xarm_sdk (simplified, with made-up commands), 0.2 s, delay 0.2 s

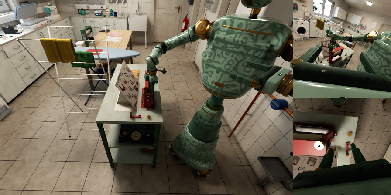R 400 -361 254, -1 2 -100, 51 86 1, 50. L 439 102 592, -21 -98 -7, -98 20 9, 110. Base. Camera 1022 149 834, -58 -51 -64, -68 74 2
right.set_servo_cartesian([400.5, -361.3, 254.3, 179.4, -0.8, 149.4])
right.set_gripper_position(387)
left.set_servo_cartesian([438.9, 102.1, 592.4, 128.1, -83.4, -50.0])
left.set_gripper_position(850)
base.move(0.0, 0.0, 0.0)

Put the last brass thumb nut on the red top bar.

right.set_servo_cartesian([432.7, -339.0, 169.7, 180.0, -0.2, 166.9])
left.set_servo_cartesian([438.4, 102.3, 592.6, 128.0, -83.4, -49.9])
